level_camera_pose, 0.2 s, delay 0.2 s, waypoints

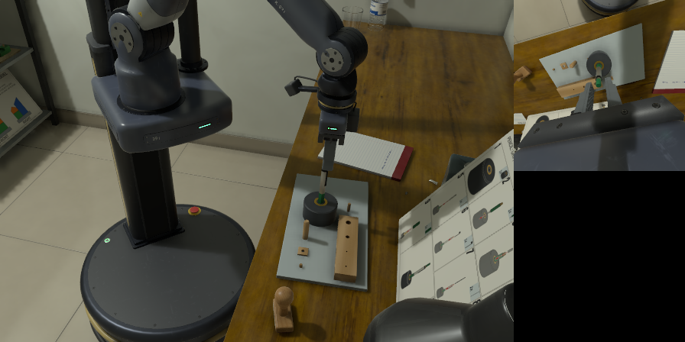R 146 555 754, 0 100 0, 19 0 98, 23. Base. Camera 716, 1 61 79, 100 -1 0
R536639438500600500519500598023 B500500500

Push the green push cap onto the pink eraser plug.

R536629438500600500519500598030 B499500500
